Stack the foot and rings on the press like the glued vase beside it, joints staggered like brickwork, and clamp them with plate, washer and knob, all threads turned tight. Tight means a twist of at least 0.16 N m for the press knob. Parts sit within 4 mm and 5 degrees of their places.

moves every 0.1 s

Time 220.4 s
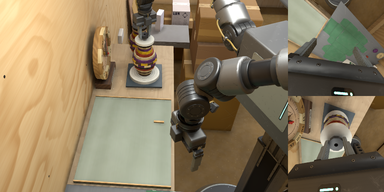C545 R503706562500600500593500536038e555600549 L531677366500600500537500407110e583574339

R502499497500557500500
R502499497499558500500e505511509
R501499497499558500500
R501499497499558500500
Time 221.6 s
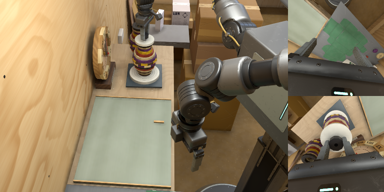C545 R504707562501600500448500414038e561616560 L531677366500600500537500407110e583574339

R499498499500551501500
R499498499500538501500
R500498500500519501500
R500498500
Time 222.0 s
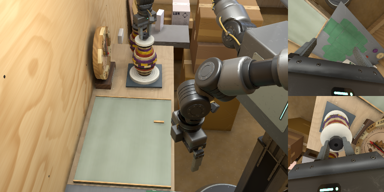C545 R503707561500600500417500445038e562619561 L531677366500600500537500407110e583574339

hold
hold
hold
R500498500500500501512
hold
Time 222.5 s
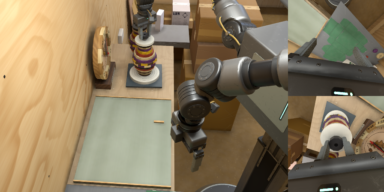C545 R503706562500600500417500445045e562619561 L531677366500600500537500407110e583574339

hold
R500500499500500500500
R500500500500497500500
R500500500500481500500
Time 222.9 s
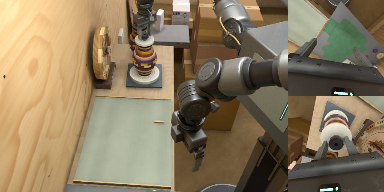C545 R503706562500600500419500442050e562619561 L531677366500600500537500407110e583574339

R500500500500463500500
R501500499500451500500
R501500499500446500500e497487494
R500499499500443500500
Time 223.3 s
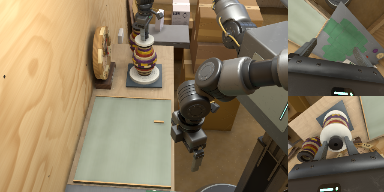C545 R504706562500600500477500403050e561615560 L531677366500600500537500407110e583574339

R500499500500443500500
R500500500500442500500
R500500500500442500500
R500500500500441500500
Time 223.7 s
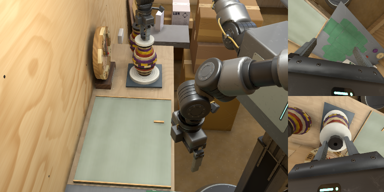C545 R503706562500600500556500417050e560610557 L531677366500600500537500407110e583574339

R500499500500442501500e496484490
R500500499500442501500
R501499499500443500500
R501499500500443500500
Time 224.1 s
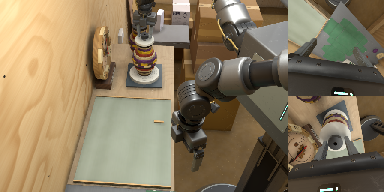C545 R503706561500600500599500486050e558604553 L531677366500600500537500407110e583574339

R500500500500443500500
R500500500500442500500
R500500500500443500500
R500499500500443501500
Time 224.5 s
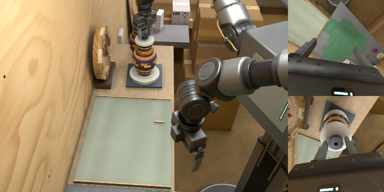C545 R503706562500600500577500563050e555600548 L531677366500600500537500407110e583574339

R500499499500443501500e491488487
R500499500500442500500
R501500500500442500500
R500500500500442500500
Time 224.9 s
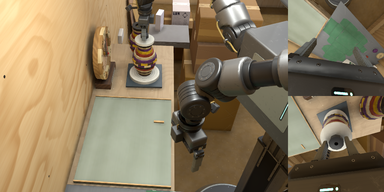C545 R503706561500600500505500600050e551595543 L531677366500600500537500407110e583574339

R500500500500442500500
R501500500500443500500
R500499500500443500500
R500499500500442500500
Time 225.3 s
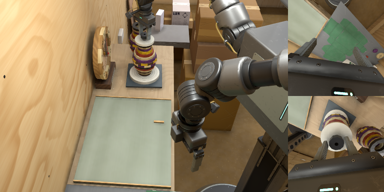C545 R503706562500600500430500571050e546592538 L531677366500600500537500407110e583574339

R500499500500443500500
R500500499499447500500
R500500500499453500494
R500500500500472501500
